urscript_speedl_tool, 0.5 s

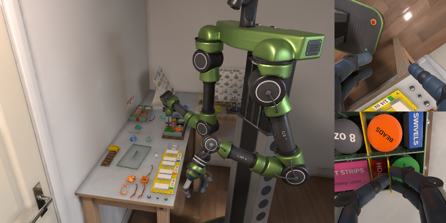R 10 833 1553, 1 100 -9, -18 -9 -98, 0, tips 0 -8 144, 12 6 146, -12 6 146. L 116 796 862, 0 100 0, -83 0 -56, 52, tips 0 35 145, 12 -34 147, -12 -34 147. Base. Camera 893, 0 42 91, 100 1 0

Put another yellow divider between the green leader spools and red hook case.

speedl(in_tool([0.000, -0.001, 0.004, 0.01, -0.02, 0.00]), a=5) # right
rq_move(255) # right
set_thumb([0.000, 0.000, 0.000]) # right
set_index([0.000, 0.000, 0.000]) # right
set_middle([0.000, 0.000, 0.000]) # right
speedl(in_tool([0.000, 0.000, 0.000, 0.00, 0.00, 0.00]), a=5) # left
rq_move(149) # left
set_thumb([0.000, 0.000, 0.000]) # left
set_index([0.000, 0.000, 0.000]) # left
set_middle([0.000, 0.000, 0.000]) # left
set_base([0.000, 0.000, 0.000])
